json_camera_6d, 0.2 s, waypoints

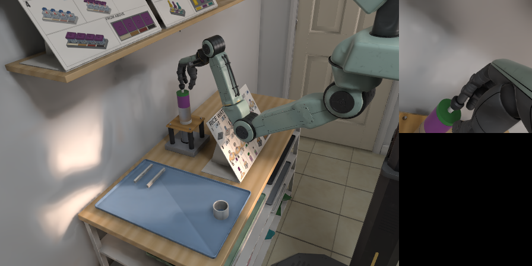R -55 -223 1356, -9 73 67, -59 -58 56, 31, tips 19 32 149, 31 82 150, 8 81 150, -13 48 79. Base. Camera 877, -6 -84 -53
{"arm": {"position": [-0.055, -0.223, 1.356], "rotation": [-0.801, 0.351, -0.485, -0.593, -0.581, 0.558], "gripper": 0.031, "thumb": [0.019, 0.032, 0.149], "index": [0.031, 0.082, 0.150], "middle": [0.008, 0.081, 0.150], "ring": [-0.013, 0.048, 0.079]}, "base": [0.000, 0.000, 0.000]}

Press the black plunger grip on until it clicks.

{"arm": {"position": [-0.054, -0.209, 1.367], "rotation": [-0.801, 0.357, -0.481, -0.595, -0.564, 0.572], "gripper": 0.030, "thumb": [0.019, 0.031, 0.149], "index": [0.031, 0.081, 0.150], "middle": [0.008, 0.081, 0.150], "ring": [-0.013, 0.049, 0.079]}, "base": [0.000, 0.000, 0.000]}
